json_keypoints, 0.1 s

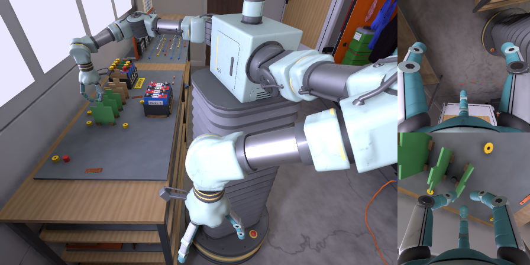R 595 -404 181, 0 0 -100, 35 94 0, 30, tips 0 -23 147, 20 11 146, -20 12 147. L 334 418 234, 0 0 -100, 0 -100 0, 142, tips 0 82 147, 71 -41 147, -71 -41 147. Base. Camera 438 640 729, -27 -72 -64, -94 34 1
{"right": {"points": [595.0, -404.2, 300.7, 586.5, -427.0, 180.6, 604.1, -380.4, 180.8], "thumb": [0.0, -23.4, 146.8], "index": [19.5, 11.4, 146.5], "middle": [-19.5, 11.7, 146.8]}, "left": {"points": [333.8, 418.6, 354.2, 333.8, 337.4, 234.3, 333.5, 499.5, 234.1], "thumb": [0.0, 82.0, 146.6], "index": [71.1, -41.0, 146.5], "middle": [-71.1, -41.0, 146.5]}, "base": [0.0, 0.0, 0.000]}

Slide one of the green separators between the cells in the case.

{"right": {"points": [591.8, -408.7, 291.4, 583.3, -431.5, 171.3, 600.9, -384.9, 171.5], "thumb": [0.0, -23.3, 146.8], "index": [19.9, 11.5, 146.6], "middle": [-19.9, 11.8, 147.0]}, "left": {"points": [333.9, 418.4, 354.2, 333.8, 337.4, 234.2, 333.6, 499.5, 234.3]}, "base": [0.0, 0.1, 0.000]}
